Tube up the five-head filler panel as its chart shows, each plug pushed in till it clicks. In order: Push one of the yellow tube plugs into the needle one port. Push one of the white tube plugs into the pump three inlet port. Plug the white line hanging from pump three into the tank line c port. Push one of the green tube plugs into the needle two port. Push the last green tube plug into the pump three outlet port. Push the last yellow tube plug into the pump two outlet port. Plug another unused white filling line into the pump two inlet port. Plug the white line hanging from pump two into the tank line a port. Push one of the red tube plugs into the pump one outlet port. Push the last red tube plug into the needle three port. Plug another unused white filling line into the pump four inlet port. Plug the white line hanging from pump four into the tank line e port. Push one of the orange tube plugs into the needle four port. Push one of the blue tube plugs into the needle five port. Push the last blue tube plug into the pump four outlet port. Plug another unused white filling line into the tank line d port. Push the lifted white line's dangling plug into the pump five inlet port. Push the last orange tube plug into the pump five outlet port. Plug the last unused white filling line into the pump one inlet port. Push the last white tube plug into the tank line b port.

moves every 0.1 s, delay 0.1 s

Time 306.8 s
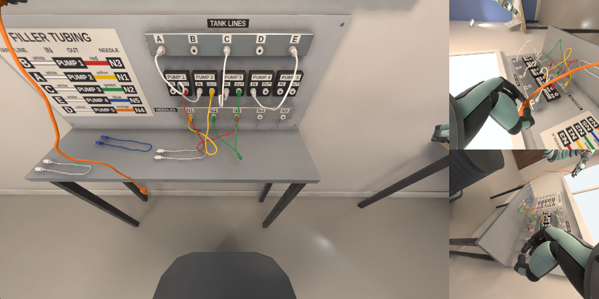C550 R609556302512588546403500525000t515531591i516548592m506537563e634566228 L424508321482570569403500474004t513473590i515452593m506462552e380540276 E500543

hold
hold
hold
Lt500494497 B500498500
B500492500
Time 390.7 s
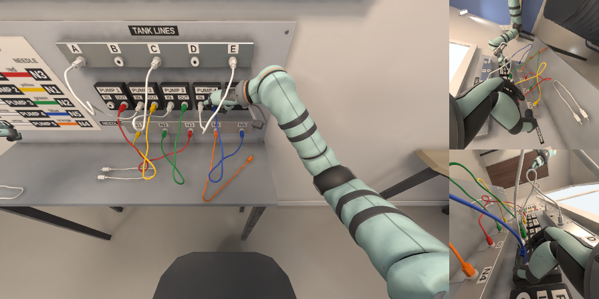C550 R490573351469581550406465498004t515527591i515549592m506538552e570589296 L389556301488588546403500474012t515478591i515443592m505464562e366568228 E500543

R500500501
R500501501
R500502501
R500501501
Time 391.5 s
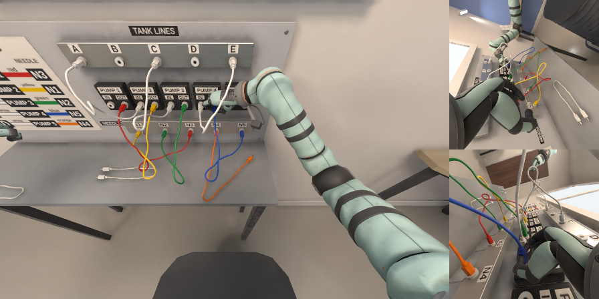C550 R490574353469581550406465498004t515527590i515549592m506538552e570589296 L389556301488588546403500474012t515478591i515443592m505464562e366568228 E500543

hold
R501500503t501515492i503485489
R501501505t502518490i504482487
R501501505t502519489i504482486
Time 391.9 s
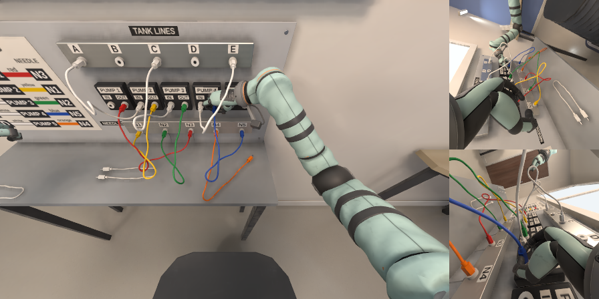C550 R490574353469581550406465498004t515527590i516549592m506538552e569589296 L389556301488588546403500474012t515478591i515443592m505464562e366568228 E500543

R501500505
R502499505
R503500505
R503501506
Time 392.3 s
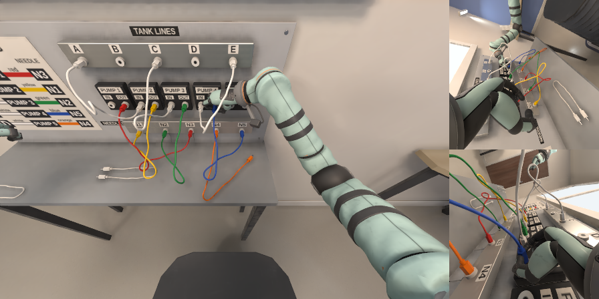C550 R490574355469581550406465498004t516527591i516549592m506538552e569589297 L389556301488588546403500474012t515478591i515443592m505464562e366568229 E500543

R502501506
R502500506
R502499505
R503499505
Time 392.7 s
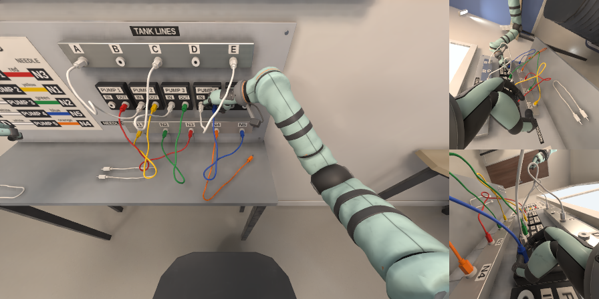C550 R489575355469581550406465498003t517528590i516549591m506538552e569589297 L389556301488588546403500474012t515478591i515443592m505464562e366568229 E500543

R503499506t499517491i504482488
hold
hold
hold
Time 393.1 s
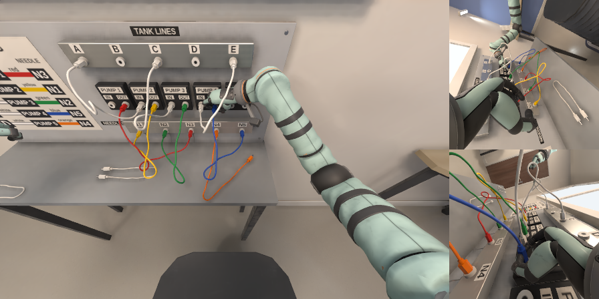C550 R489575356469581550406465498003t518528590i515549591m506538552e569588298 L389556301488588546403500474012t515478591i515443592m505464562e366568229 E500543

hold
hold
R504500503501497500500t498518489i504481486
R505500501502494500500
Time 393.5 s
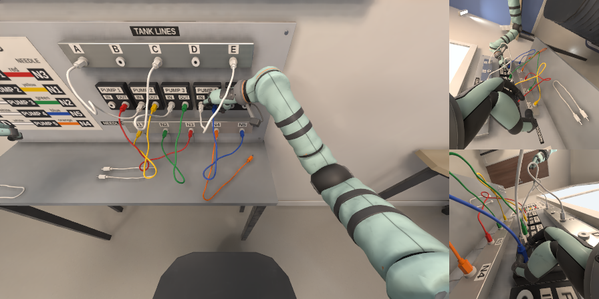C550 R490575355468581550406466496002t518528590i515549592m506538552e569588298 L389556301488588546403500474012t515478591i515443592m505464562e366568229 E500543

R504499503
R503499505
R503499506500500500500
hold
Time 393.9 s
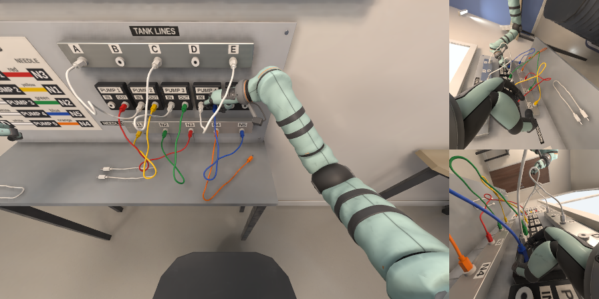C550 R490575356466580550406466492002t518528589i516549592m506538552e569588298 L389556301488588546403500474012t515478591i515443592m505464562e366568229 E500543

R503499503
hold
R503500502
R502500502
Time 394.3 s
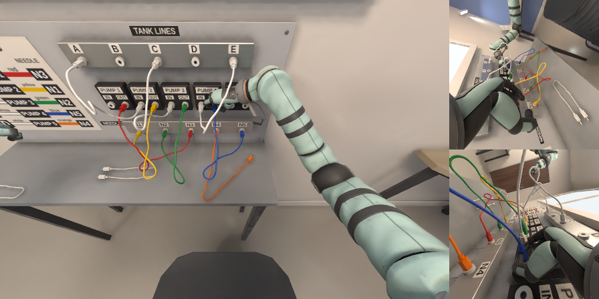C550 R490575356466580550406466492002t518529589i516549592m506538552e569588297 L389556301488588546403500474012t515478591i515443592m505464562e366568229 E500543

hold
R502499502
hold
hold
Rt497517490i504480485
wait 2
R503499499t496514493i503483488
R503499497t496511495i503485490
R502499497t496508496i502487491
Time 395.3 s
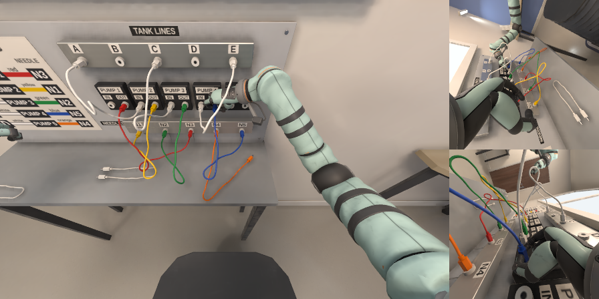C550 R490575355466580549406466492002t516529590i516549592m506538552e570588297 L389557301488588546403500474012t515478591i515443592m505464562e366568228 E500543

Rt498506497i502490494
R502498499t500502499i500497498
Rt501500500i499501500
Rt501499500
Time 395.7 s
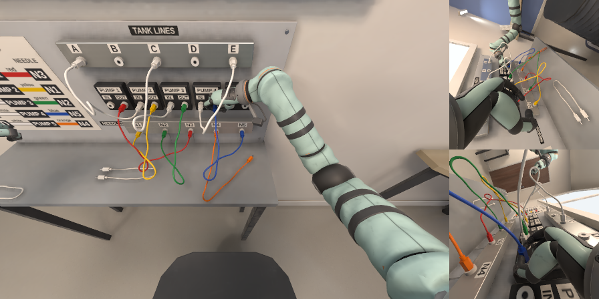C550 R490575355466580549406466492003t516528590i516549592m506538552e570588296 L389556301488588546403500474012t515478591i515443592m505464562e366568228 E500543

Rt500498500i499502500
R501499500t500498500i499502500
Rt500494501i499506499m500500502
Rt499495500i499506499m500499505
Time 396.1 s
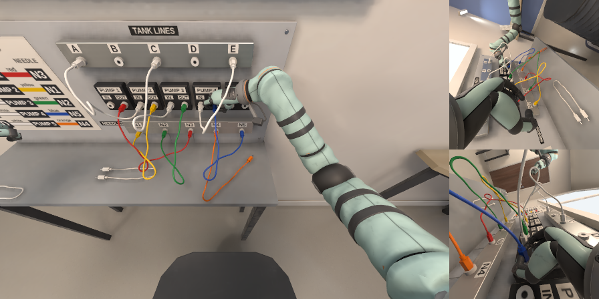C550 R490575355466580549406466492007t516526590i515552593m506538552e569588296 L389556301488588546403500474012t515478591i515443592m505464562e366568228 E500543

Rt498497500i499504499
R501497497m500500505 L501499499500499500500
R503494492m500500505e499502499 L499505501501495499500
R505490487t500500501 L498510503501490499500
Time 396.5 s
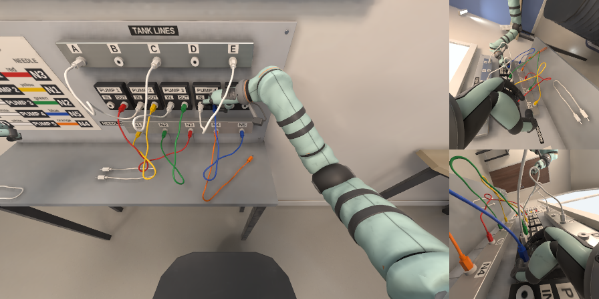C550 R490574354466580549406466492013t514522590i514557591m506537558e570588296 L388557301487588545404500472012t515478591i515443592m505464562e366570228 E500543

R510486479m500500503 L498511503501487499500
R517484473t500502500i500497500 L498510502502486499500
R528488469t500505500i500495500 L498510502502486499500
R538493469499500500500 L498509502502486499500
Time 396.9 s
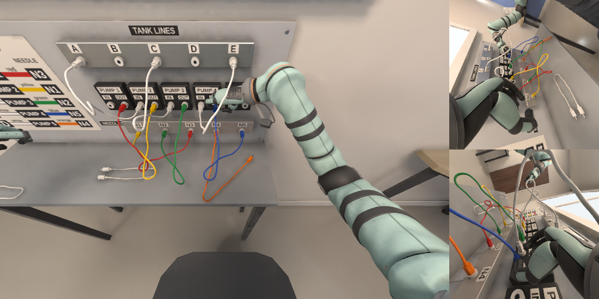C550 R496569345466580550406466492011t514522591i514556591m506537562e579589294 L387563303480587544411503454012t515478591i515443592m505464562e368577226 E500543

R543497470495503500500i500495500e538503483 L499508502502486499500
R544501471491507500500i500495500e539501480 L499508502502486499500
R544503471489509500500t500501500e541498477 L498509503502486499500
R544503471488510500500t500502500i500498500e542495474 L497509503502486499500
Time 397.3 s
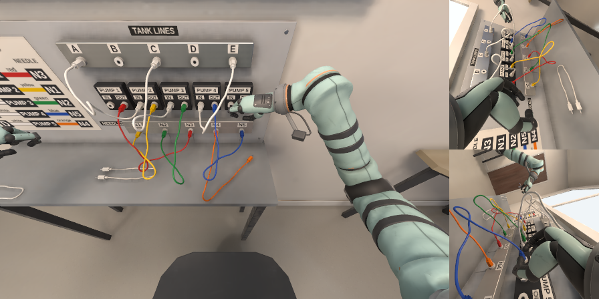C550 R514569332470584546406465502004t514527591i515550592m506537562e596589285 L385567304473587541423506436012t515478591i515443592m505464562e370582224 E500543

R542503473488509501500t500503500i500499500e539494472 L498510502503485499500
R538503475489508501500t500499500e534495471 L498511502503486500500
R532502479492506501500t501501499i501497499 L498511503502487500500
R525501484495504501500t500502500i500499500 L497510503501489500500e506512502
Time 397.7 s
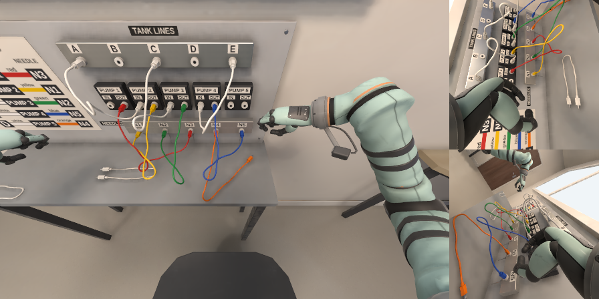C550 R531570321474590536408465520002t514528591i515549592m506537562e611588273 L383572306465586538439510422012t515478591i515443592m505464562e373588223 E500543

R514501490497502500500t500502499i500498499 L498506502501494500500
Rt500502500i500501500
R501499499499500500500i500501500
hold
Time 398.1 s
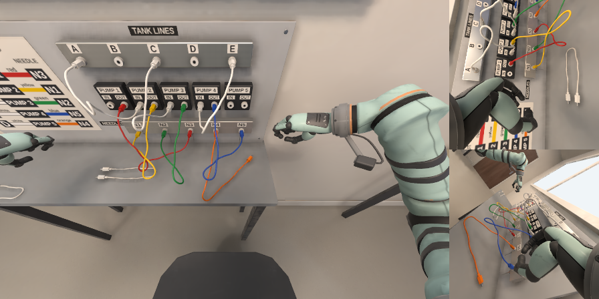C550 R536571318475591534409466524000t515530590i516547591m506537562e614587270 L382575307462585536445511417012t515478591i515443592m505464562e374591224 E500543

hold
hold
hold
L502498499
hold
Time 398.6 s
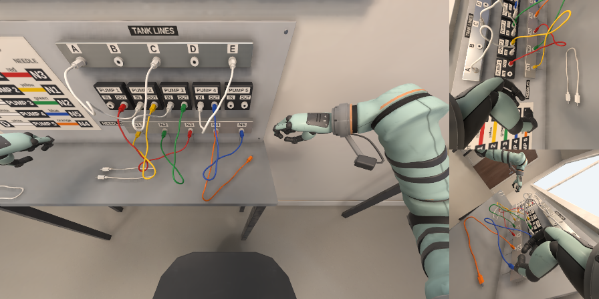C550 R536571318475591533409466524000t515530590i516548591m506537562e614587270 L382575307462585536445511417012t515478591i515443592m505464562e374590224 E500543

hold
hold
B496501500
B483502500
B468504500
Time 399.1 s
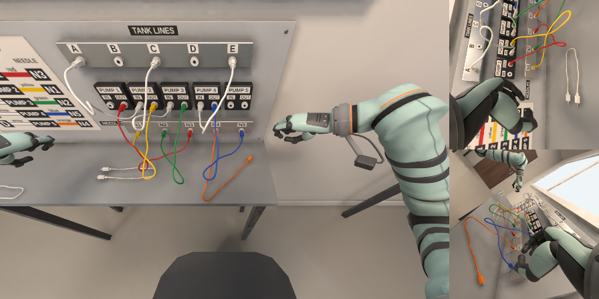C551 R536571317474591533409466524000t515530590i516548591m506537562e613587266 L383575306462585536445510417012t515478591i515443592m505464562e374590220 E500543

B458506500
B456506500
L499499497 B462505500
B477503500
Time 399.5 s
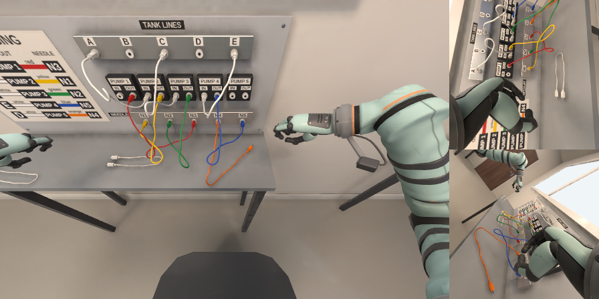C550 R536570318475590534409466523000t515530590i516548591m506537562e614587270 L383574307462585537445511417012t515478591i515443592m505464562e374591224 E500543

hold
hold
hold
hold
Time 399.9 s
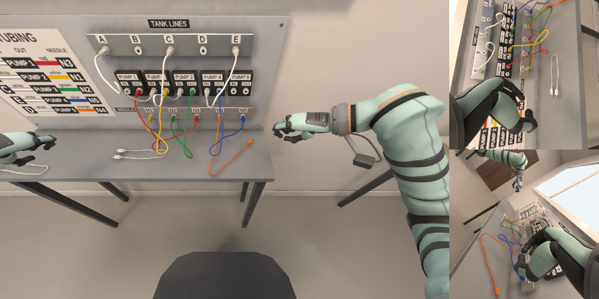C550 R536572318474591533409466524000t515530590i516548591m506537562e613587269 L383575307462586536445510417012t515478591i515443592m505464562e374590223 E500543

hold
hold
hold
hold
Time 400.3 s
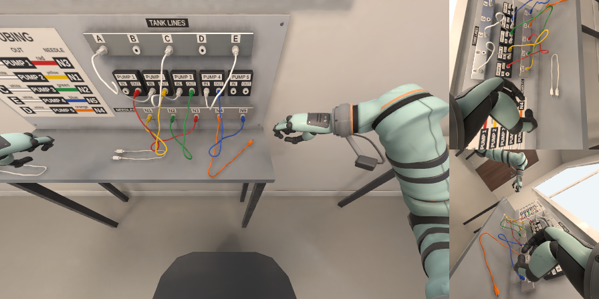C550 R536571318475591534409466524000t515530590i516548591m506537562e614587270 L383575307462585536445511417012t515478591i515443592m505464562e374591225 E500543

hold
hold
L502508509501496500500
L504520521501492499500t500497500i500503500
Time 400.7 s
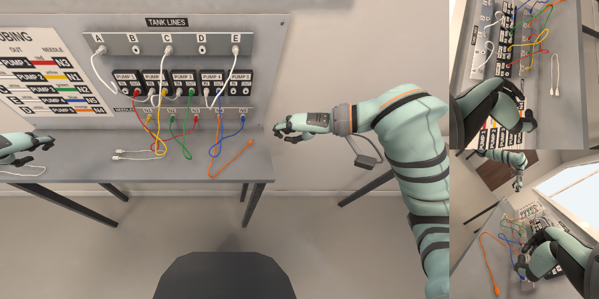C550 R536571318474591533409466524000t515530590i516548591m506537562e614587269 L383576308462585536446511417012t515478591i515443592m505464562e375592225 E500543

L506528532501487499500t500495500i500505500e514522523
L507533538502483499500i500505500e521526529
L507535540503480499500i501505500e526528530
L508536539504478499500t500498500i501505500
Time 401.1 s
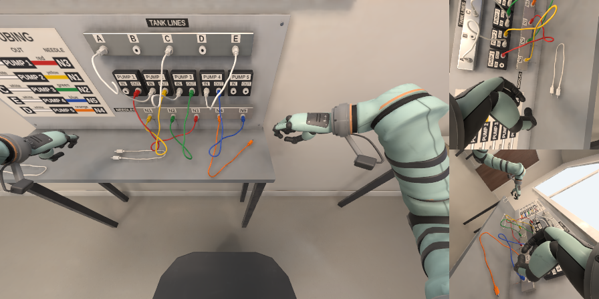C550 R536571318475591533409466524000t515530590i516548591m506537562e614587269 L384589322457586528465513407006t515474591i515448592m506464562e383602237 E500543

L508538536504479500500
L507540533504482501500t500498500i500502500
L506539526503487501500t500498500
L505535518502492500500t500503500i499494500
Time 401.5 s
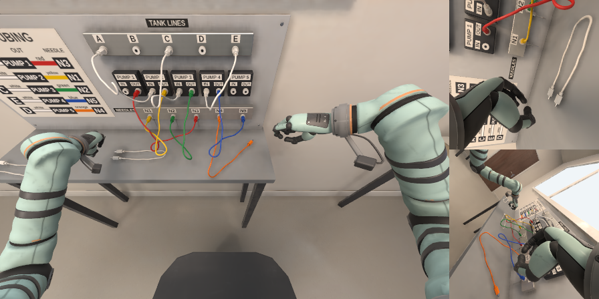C550 R536571318475591533409466524000t515530590i516548591m506537562e614587269 L387607338451585518494518402002t515472591i516452592m506464562e395611246 E500543

L503529510502496500500t500506500i499492500
L501522503
L500513500
L500506499
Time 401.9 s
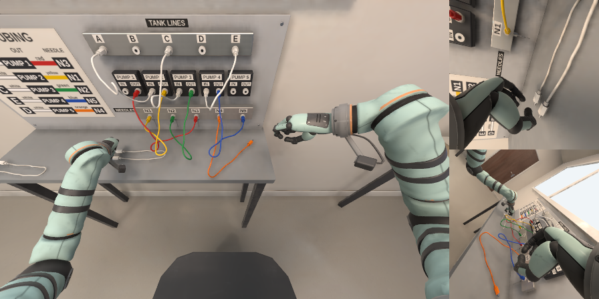C550 R536571318475591533409466524000t515530590i516548591m506537562e614587269 L388619342450585517499519402010t515477591i515444592m506464562e398613244 E500543

L500502499i500499500
hold
hold
hold
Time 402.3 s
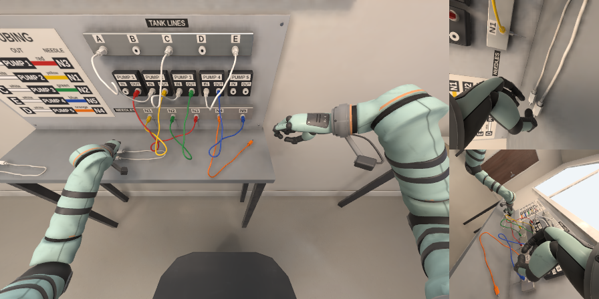C550 R536571318474591533409466524000t515530590i516548591m506537562e614587269 L387620342450585517499519402012t515477591i514443592m506464562e398614244 E500543

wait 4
L499506500500501500500
L498513500499501499500
L499514499
L500512499500501500500
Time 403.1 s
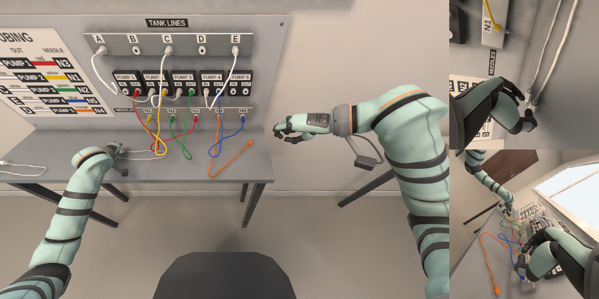C550 R536571318474591533409466524000t515530590i516548591m506537562e614587269 L387625342451585517498518402012t515478591i514443592m506464562e398614243 E500543

L500509499
L500505499
Lt500501500
hold
